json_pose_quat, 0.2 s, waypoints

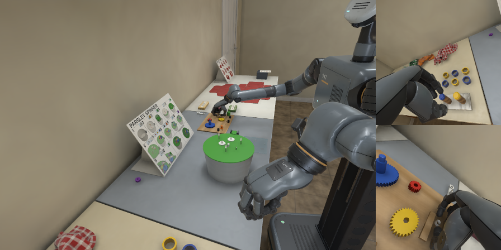R 561 -517 7, 0 1 -100, 95 -31 0, 10, tips 17 28 107, 26 65 109, 6 44 75, -13 40 67. L 475 519 289, -1 -1 -100, -97 -25 1, 23, tips 16 -27 124, 25 -67 125, 6 -67 125, -13 -40 66. Base. Camera 565 835 662, 15 -87 -47, -99 -13 -7
{"right": {"position": [0.561, -0.517, 0.007], "rotation": [0.002, -0.808, -0.589, -0.001], "gripper": 0.010, "thumb": [0.017, 0.028, 0.107], "index": [0.026, 0.065, 0.109], "middle": [0.006, 0.044, 0.075], "ring": [-0.013, 0.040, 0.067]}, "left": {"position": [0.475, 0.519, 0.289], "rotation": [0.007, 0.792, -0.611, 0.002], "gripper": 0.023, "thumb": [0.016, -0.027, 0.124], "index": [0.025, -0.067, 0.125], "middle": [0.006, -0.067, 0.125], "ring": [-0.013, -0.040, 0.066]}, "base": [0.000, 0.000, 0.000]}

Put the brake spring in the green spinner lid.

{"right": {"gripper": 0.005, "thumb": [0.018, 0.032, 0.107], "index": [0.026, 0.062, 0.109]}, "left": {"thumb": [0.017, -0.027, 0.124], "ring": [-0.013, -0.041, 0.066]}}
